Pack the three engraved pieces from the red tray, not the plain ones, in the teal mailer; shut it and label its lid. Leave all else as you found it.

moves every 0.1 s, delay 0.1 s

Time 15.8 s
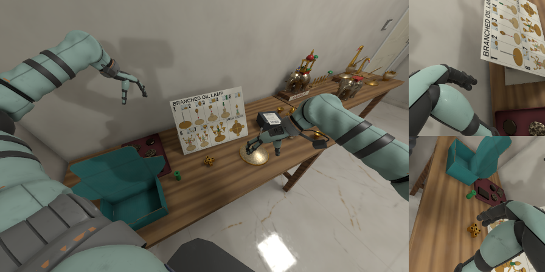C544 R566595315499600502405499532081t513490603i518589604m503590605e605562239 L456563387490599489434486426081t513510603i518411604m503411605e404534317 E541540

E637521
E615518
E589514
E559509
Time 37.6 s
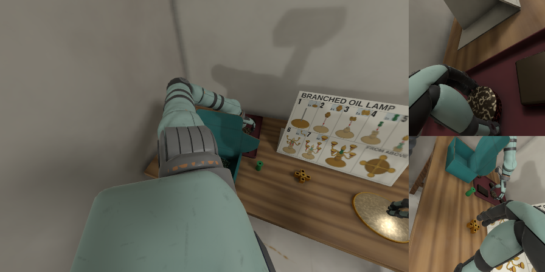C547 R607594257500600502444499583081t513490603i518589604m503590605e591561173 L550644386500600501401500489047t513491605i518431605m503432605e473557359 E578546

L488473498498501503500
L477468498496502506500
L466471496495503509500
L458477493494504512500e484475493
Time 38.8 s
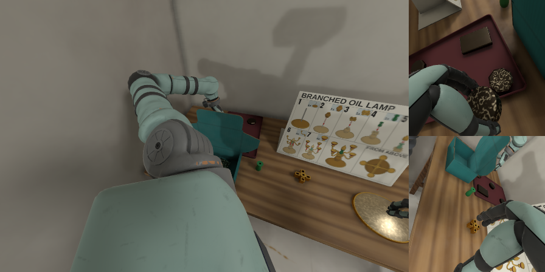C547 R607594257500600502444499583081t513490603i518589604m503590605e591561174 L499622380454588486411455509047t513491604i518431605m503432605e442550347 E578546

L446494489503499505500e462524468
L446494488505496501500e461530459
L448495487508494497500e463536451
L451496486510492494500t502479497e470542444
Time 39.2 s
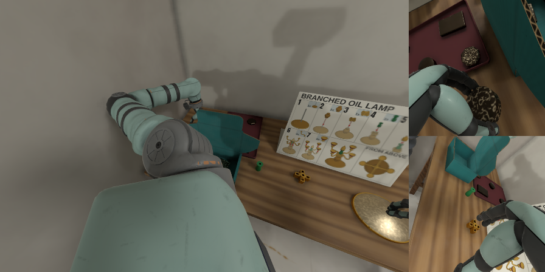C547 R607594257500600502444499583081t513490603i518589604m503590605e591561174 L475620376452587489412452504047t512491604i518432605m503431605e425562329 E578546

L457496487511491493500e481547443
L463498487512491492500e493550445
L468500487513492491500e501545448
L473501488513493491500e504535452
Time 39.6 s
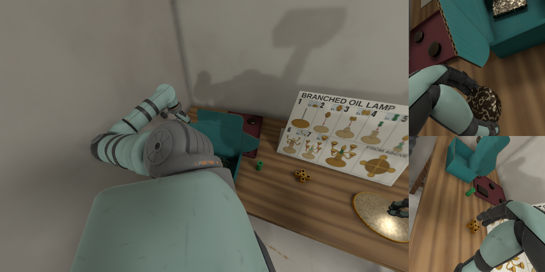C547 R607594257500600502444499583081t513490603i518589604m503590605e592561174 L458619372465594500408465484047t512491604i518432605m503432605e420583304 E578546

L476500487514493491500e507528455
L480500486514494491500e511526457
L486501483513497490500
L494501479512499489500
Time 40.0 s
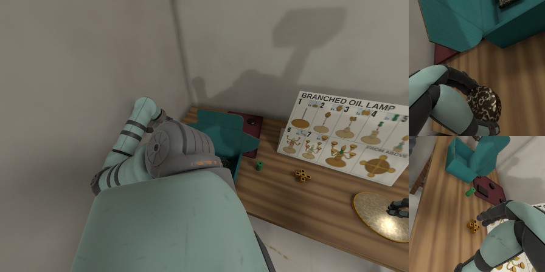C547 R607594257501600502444499583081t513490603i518589604m503590605e591561174 L449620367478596518406484470047t512491604i518432605m503432605e425595284 E578546

L508501474509501489500
L522502471505504490500e508503466
L534502472499508493500e494487476
L542501474494510495500e485478491
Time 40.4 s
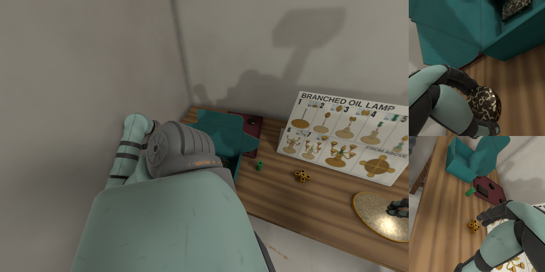C547 R607594258500600502444499583081t513490603i518589604m503590605e591561174 L455621356494595529404502473047t512491604i518432605m503432605e428596270 E578546

L546501477490510496500
L548501479488511498500
L548501481487512500500
L546500483487511501500
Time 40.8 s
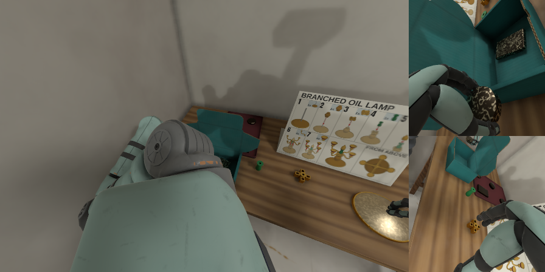C547 R607594258501600502444499583081t513490603i518589604m503590605e591561175 L476622346501599516401503488047t513491604i518432605m503432605e423592276 E578546

L536500486489509501500e497499533
L524499490493506501500
L511499494496503501500
L502499497
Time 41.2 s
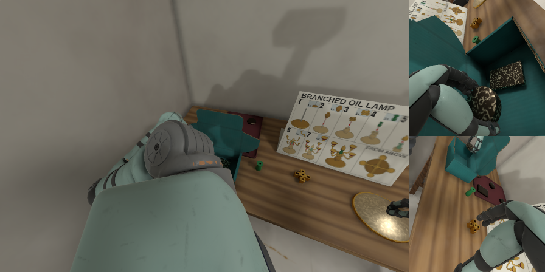C547 R607594258500600502444499583081t513490603i518589604m503590605e591561174 L490623340500600502400500499047t512491604i518432605m503432605e422592286 E578546

hold
hold
L502502503
L504507506500501499500
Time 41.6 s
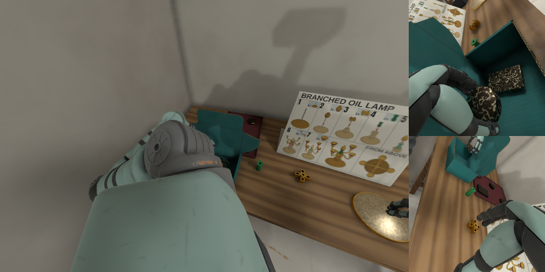C547 R607594258501600502444499583081t513490603i518589604m503590605e591561175 L491624341500600501400500500047t512491604i518432605m503432605e423592288 E578546

L504516507
L504525507
L502530504e517521495
L500532501t501484499i499510499m501507499e517521490
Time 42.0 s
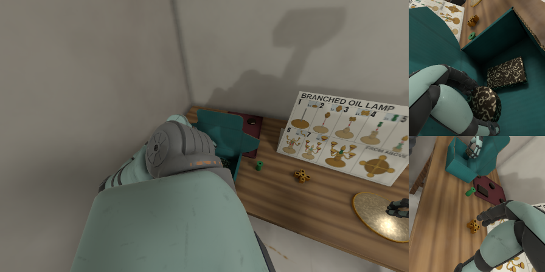C547 R607594258500600502444499583081t513490603i518589604m503590605e591561174 L493633344501600501400501500047t512491604i518432605m503432605e428599287 E578546

L499527499t500495500i500504500m500502500
L499518498t500501500i500499500m500499500e505505496
L499510499t500501500m500499500e499498501
L499504499t500501500i500498500m500498500e497496502
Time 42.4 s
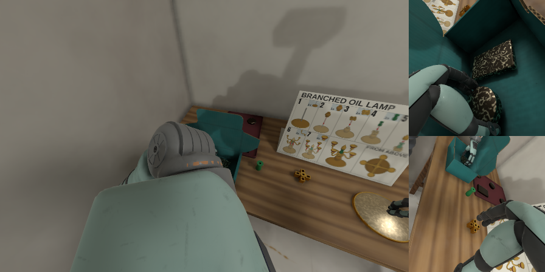C547 R607594258501600502444499583081t513490603i518589604m503590605e591561174 L492644344501600501400501500051t512494604i518430605m503430605e431602285 E578546

Lt500501500i500498500m500498500
Lt500505500i500494500m500494500
L500497499
L500493499t500502500i500497500m500497500
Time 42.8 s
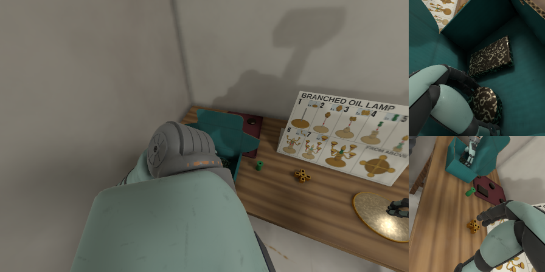C547 R607594258500600502444499583081t513490603i518589604m503590605e591561174 L493645344501600501400501500058t512497604i518426605m503426605e430602285 E578546

L499483499
L498472499
L497462496e485482507
L494457493501500500500e486481503
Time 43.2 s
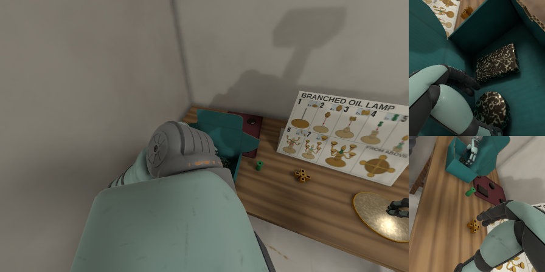C547 R607594258500600502444499583081t513490603i518589604m503590605e591561174 L492636344500600501400500500061t512498604i518424605m503425605e425596288 E578546

L484463494504499502500e486481492
L473475496508498504500e489483481
L464486502512497506500e493488472
L458493509514497508500e498494471
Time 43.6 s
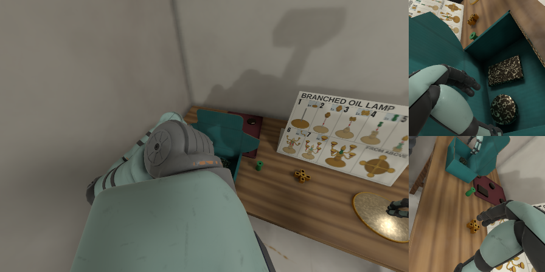C547 R607594258500600502444499583081t513490603i518589604m503590605e591561174 L484623343496599510400496498061t512498604i518424605m503425605e420589281 E578546

L457495513515497509500e502498474
L458494515516498509500t500501500i500498500m501498500e505501478
L460493517516500510500e506504483
L463493520516501510500m500498500
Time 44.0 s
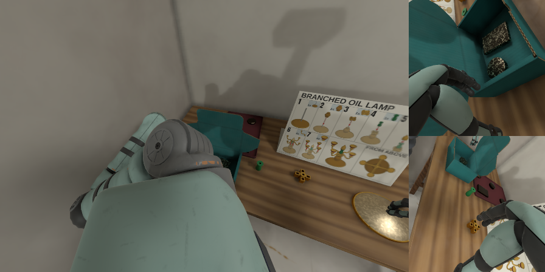C547 R607594258500600502444499583081t513490603i518589604m503590605e591561175 L465620350483593533402484492062t512498604i518423605m503424605e422589271 E578546

L467491522515503509500
L472489524514506509500
L479488526513510508500
L486487526512512506500e500504515
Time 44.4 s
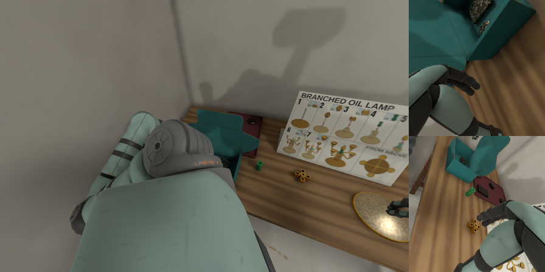C547 R607594258500600502444499583081t513490603i518589604m503590605e591561175 L451616362475580554404473495064t512499604i518423605m503422605e422590272 E578546

L493486525510514505500e498502519
L500486524508516505500e495497524
L506486523506517504500e495496527
L509486521504517503500
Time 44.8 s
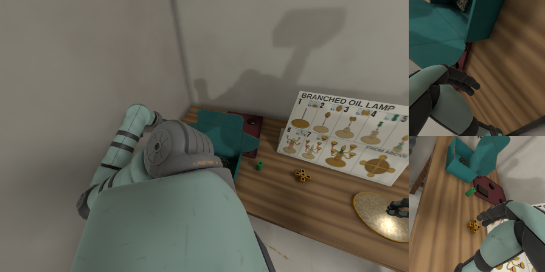C547 R607594258501600502444499583081t513490603i518589604m503590605e591561174 L450610374484570570407466513064t512499604i518423605m503422605e421589283 E578546

L512486520503517503500
L515487519502518503500
L517489517501518503500
L518490515500518503500
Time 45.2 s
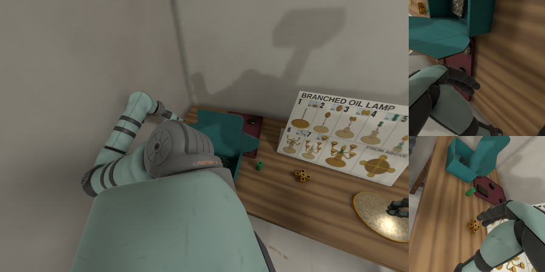C547 R607594258501600502444499583081t513490603i518589604m503590605e591561174 L456605383501567574416461536064t512499604i518423605m503422605e419584296 E578546

L520492513499517503500
L522494511497517503500
L524497508496517504500e506489533
L525500505495516505500
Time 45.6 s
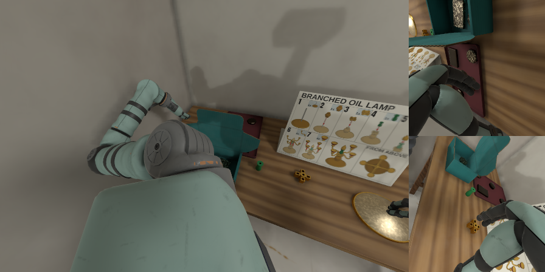C547 R607594257501600502444499583081t513490603i518589604m503590605e592561174 L467603389517570569431458559064t512499604i518423605m503422605e420578311 E578546

L527504502493515506500
L529507499491514507500
L531509495490512508500
L531511492489510509500
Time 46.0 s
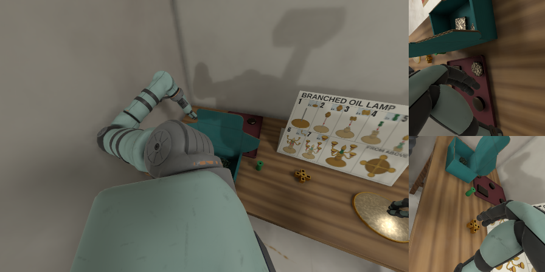C547 R607594257501600502444499583081t513490603i518589604m503590605e591561174 L480606389524580556451461578064t512499604i518423605m503422605e425571325 E578546

L532514490487509509500
L532517488486507509500
L531519486486504509500
L530519484486502510500
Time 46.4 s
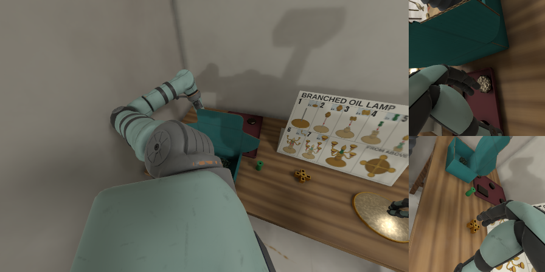C547 R607594257501600502444499583081t513490603i518589604m503590605e591561174 L494614384517592535466472590064t512499604i518423605m503422605e434565339 E578546

L529519482485501510500
L528520481485499509500
L526521481485498508500
L524519483486497507500
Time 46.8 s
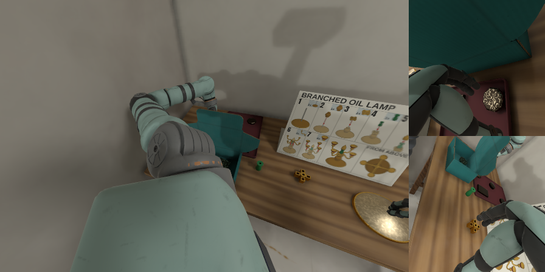C547 R607594257501600502444499583081t513490603i518589604m503590605e591561174 L507625375502599513470488594064t512499604i518423605m503422605e448563349 E578546

L518514487489497505500
L511509490493498503500
L505503494496499502500
hold
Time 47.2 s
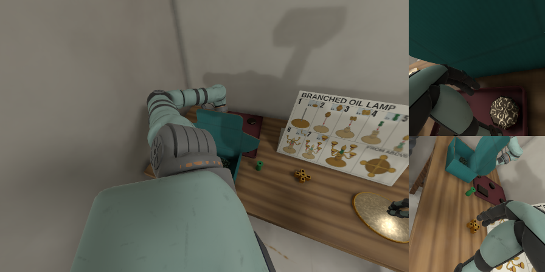C547 R607594257501600502444499583081t513490603i518589604m503590605e591561173 L513631370493600498467500594064t512499604i518423605m503422605e456565353 E578546

hold
hold
L499505499501500499500
L498512499501501499500t500496500i500502500m500503500
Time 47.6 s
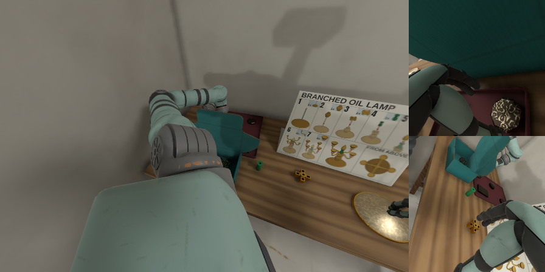C547 R607594257501600502444499583081t513490603i518589604m503590605e591561174 L514632370494600498467500594064t512499604i518423605m503422605e456566353 E578546

L498518499501502499500t500494500i500505500m500505500
L498523500501502498500
L499521500t500495500i500505500m500505500
L499515499t500495500i500505500m500505500
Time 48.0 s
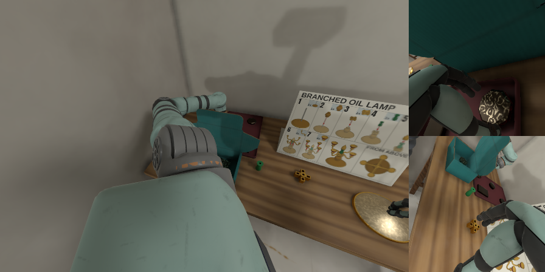C547 R607594257501600502444499583081t513490603i518589604m503590605e591561174 L513642370496600498469500595053t512493604i518428605m503428605e458573351 E578546

L499508499t500495500i500505500m500505500
L499504499t500495500i499500500m500505500
Lt501497500i500502500m500501500
Lt501489499i500508500m500502499
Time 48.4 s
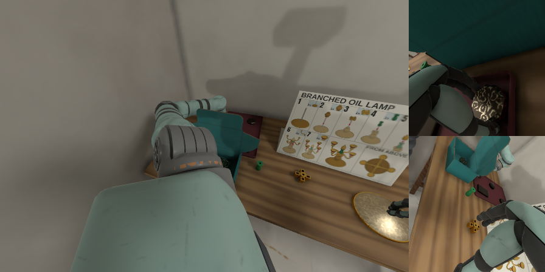C547 R607594257500600502444499583081t513490603i518589604m503590605e591561174 L513645370496600499469500595050t512491604i518427605m503431606e459576351 E578546

L498500499t502481498i500514499m500505499
Lt502479497i499516499m500506499
L498499499t503479497m501507499
L499497499i499516499
L499492499
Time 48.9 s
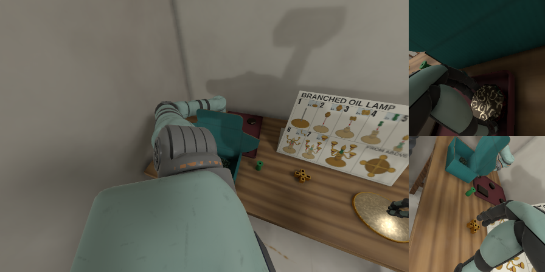C547 R607594257500600502444499583081t513490603i518589604m503590605e591561174 L513645370496600499469500595047t512489604i518428605m503432605e458575351 E578546

L497486499
L491478501501502500500
L483473503502505501500
L470477507504508502500
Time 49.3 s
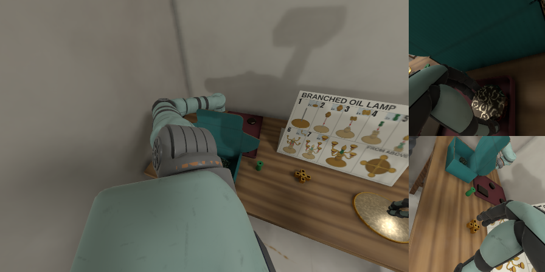C547 R607594257500600502444499583081t513490603i518589604m503590605e591561173 L510638371495600500471498596047t513490605i518428606m503433605e455569351 E578546

L459486510505510503500
L453495512506511503500
L450501513506512504500
L449504512507511504500
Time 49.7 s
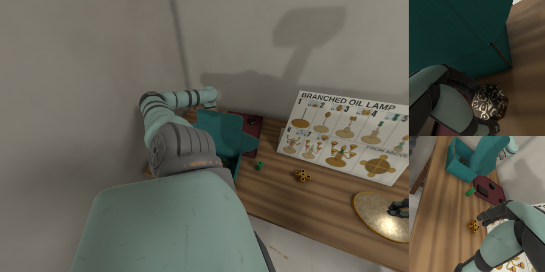C547 R607594257500600502444499583081t513490603i518589604m503590605e591561174 L492634377492599509486490599047t513490605i518428606m503433605e446563348 E578546

L449505510507509503500
L448502505507506503500
L448498499507503503500e473502477
L452492491507497504500t501478496m500506499e471500473
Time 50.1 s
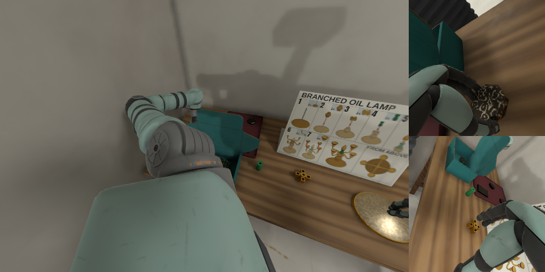C547 R607594257500600502444499583081t513490603i518589604m503590605e591561173 L470636381490597520498479598047t513490605i518428606m503433605e435564339 E578546

L459487483506491504500e471500469
L468484478504486503500e474502468
L476482475503483502500e478503469
L484481475502482502500e483505472
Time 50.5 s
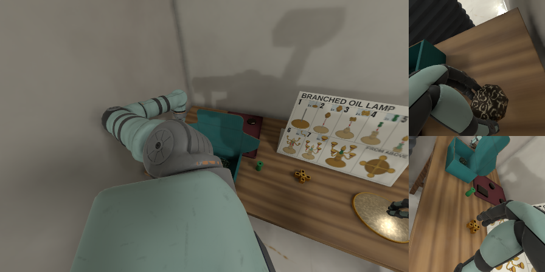C547 R607594257500600502444499583081t513490603i518589604m503590605e592561174 L453631374482595526484471594047t512489605i518428606m503432605e423564325 E578546

L490481475501482502500e486504474
L494483474499482501500e489503478
L498484474499482500500e490503478
L503485474499482500500e493505480
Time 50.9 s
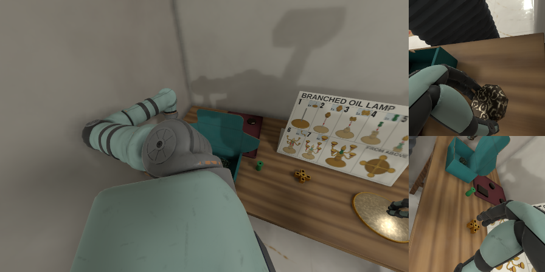C547 R607594257500600502444499583081t513490603i518589604m503590605e591561174 L449623363473594521459469586047t512489605i518428606m503432605e417566313 E578546

L508487474498482499500e494508479
L514490473497483496500e498513482
L520492473496483495500e498511483
L526495473496483494500e499511484
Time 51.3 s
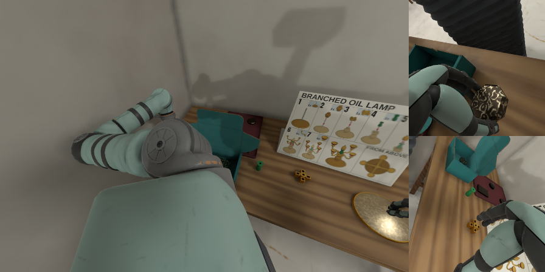C547 R607594257501600502444499583081t513490603i518589604m503590605e592561174 L454619351472595511437473573047t512489605i518428606m503432605e415570304 E578546

L532499473496484492500e504522484
L538502474497486490500e508529484
L542504475497488489500e510530485
L544506477497489488500
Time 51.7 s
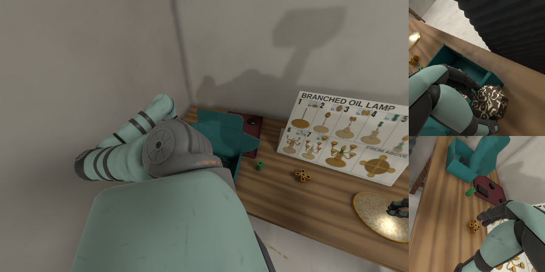C547 R607594257501600502444499583081t513490603i518589604m503590605e592561174 L469619340482598501419485557047t512489605i518428606m503432605e418581296 E578546

L543507480497491489500
L534506485498494491500
L523504490499497493500
L511501494
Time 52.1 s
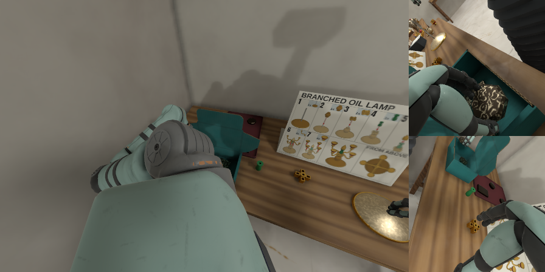C547 R607594258500600502444499583081t513490603i518589604m503590605e591561174 L485623332496600496412498547047t512489605i518428606m503432605e423592292 E578546

hold
hold
hold
R496504502500502497500 L500501500500501500500
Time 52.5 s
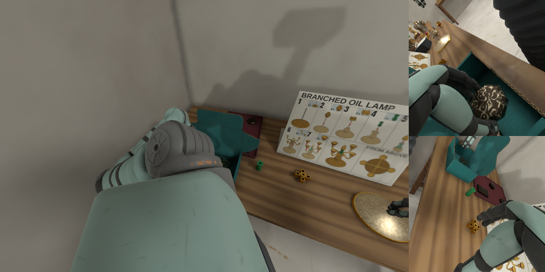C547 R607594257501600502444499583081t513490603i518589604m503590605e591561174 L487623331498600496412500547047t512489605i518428606m503432605e423592292 E578546

R491510507499504494500 L500506501500503500500
R486517512498507491500 L500515501500505500500e509512501
R481523516497509488500 L500524501500505500500
R479527517497510486500 L499530501500503500500
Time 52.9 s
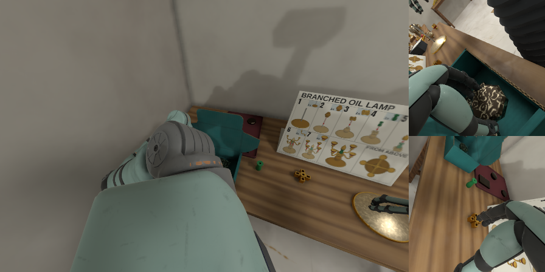C547 R602602263514599497453509588081t513490603i518589604m503590605e591563175 L487631332498600496415500552047t512489605i518428606m503432605e427597292 E578546

R479528515498509485500 L499532499t501484498i500512499m500504500
R479528509500508484500 L500526499t500495500i500504500m500501500e515517490
R481527502501505484500 L500518499t500501500i500499500m500499500e512513492
R486522490504499486500 L499510498t500501500i500499500m500499500e507507496
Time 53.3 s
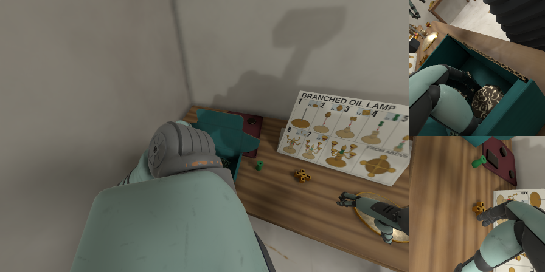C547 R594615268536593493468520593081t513490603i518589604m503590605e589568177 L488644332498600495415501553049t512491605i518427606m503432605e433604287 E578546

R492515479507494489500 L499504498t500501500i500498500m500498500e503503498
R498507471508489494500 Lt500502500i500498500m500497500e502501499
R504499469508487498500 Lt501507500i500494500m500493500
R504497479505491500500 Lm500493500
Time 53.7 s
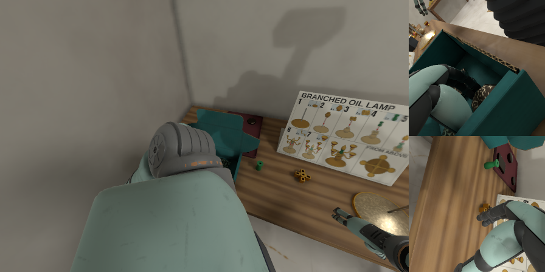C547 R593619257546588510456513589081t513490603i518589604m503590605e587575161 L488645332498600496415500553055t512494605i518424606m503429605e434605287 E578546

R501498493501497500500 Lt501504500i500498500m501494500
Li500502500
Lm501497500
hold
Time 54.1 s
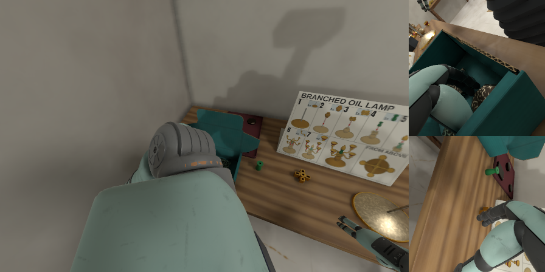C547 R594619256546588512454512588081t513490603i518589604m503590605e587574159 L488645332498600496415500553062t513498605i518423606m504423605e434605287 E578546

hold
R504496484503493501500 L500497499
R508492472506487503500 L500494499m500500499
R508492474506488503500 L499484498m500501500
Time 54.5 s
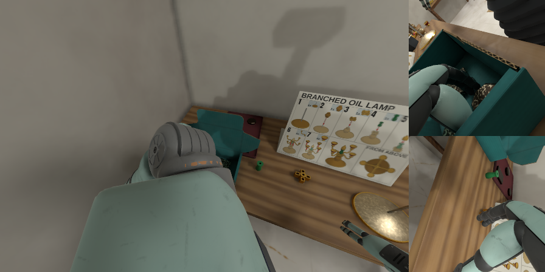C547 R595618250542589520445507583081t513490603i518589604m503590605e586573151 L488644332498600495415500553063t513498605i518423606m504422605e434605287 E578546

R506493482504492502500 L499473499m500502500
R502496491501496501500 L499462500e483480514
R500498498500498500500 L501455500500500499500e482476517
L508454499500502497500e485477521
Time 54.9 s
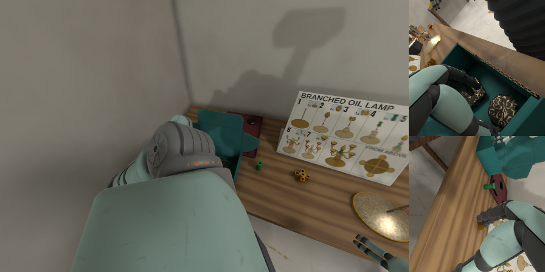C547 R597616246539588526438503579081t513490603i518589604m503590605e585572146 L488629333498600496415500553062t513498605i518423606m504424605e426596294 E578546

L516456498500504495500e491482525
L526458497500505492500e498488528
L532459496500507490500e504493532
L535460495500508490500e510496536
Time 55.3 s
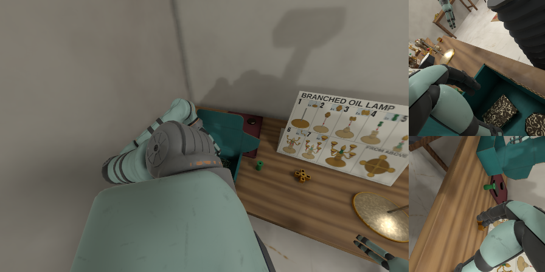C547 R597616246539588526438504579081t513490603i518589604m503590605e585572146 L499610331508600496420508560062t513498605i518423606m504424605e425590306 E578546

L536462495500508490500e515497539
L537462495501508491500e518496541
L538463495500508491500e526495544
R499498499 L539463494500508492500e530495544
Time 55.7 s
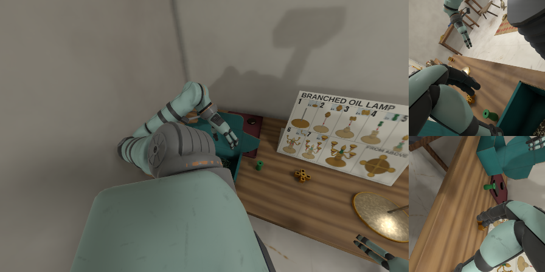C547 R597616246539588526438504579081t513490603i518589604m503590605e585572146 L516594329519598495430517569062t513498605i518423606m504424605e433587325 E578546

L540464493500509492500
L541466493500509493500
L542468492500508494500
L543470491501508495500
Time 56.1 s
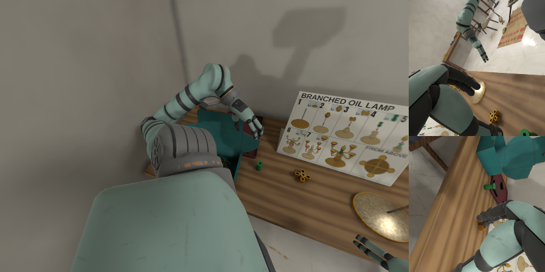C547 R597617246539588526438504579081t513490603i518589604m503590605e585572146 L534580326527596492442523578062t513498605i518423606m504424605e450581344 E578546

L545472490501509496500
L547476489502509498500
L548480487503508500500e552465526
L550485485504507502500e554458520
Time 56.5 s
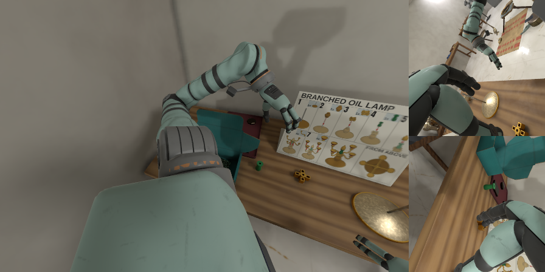C547 R596616246539588526438504579081t513490603i518589604m503590605e584571146 L555569321526596491453521586062t513498605i518423606m504424605e472566358 E578546

L550490484505507504500e553452514
Re500501500 L545497485507506506500e552456507
L540503487507504507500e555484501
L539507487508503508500e564506495
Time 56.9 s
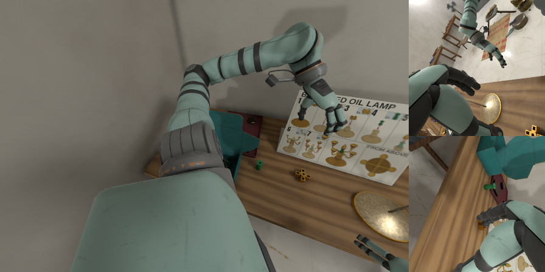C547 R596616246539588526438504579081t513490603i518589604m503590605e584571146 L574569315515599498460508591062t513498605i518423606m504424605e496550362 E578546

L539514484510504510500e570511488
L537518482512504512500
L533522481513504512500
L525524483513503511500
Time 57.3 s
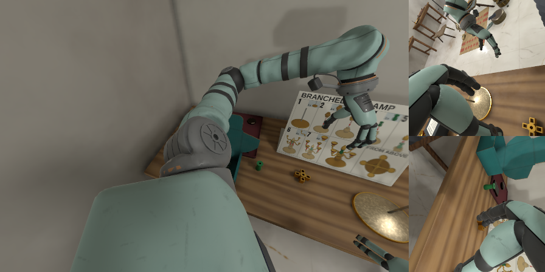C547 R596616246539588526438504579081t513490603i518589604m503590605e584572146 L590578308497599514466486593062t513498605i518423606m504424605e524553355 E578546

L516524487511501510500
L499521493507499507500
L477517502502496502500
L461514509499493498500
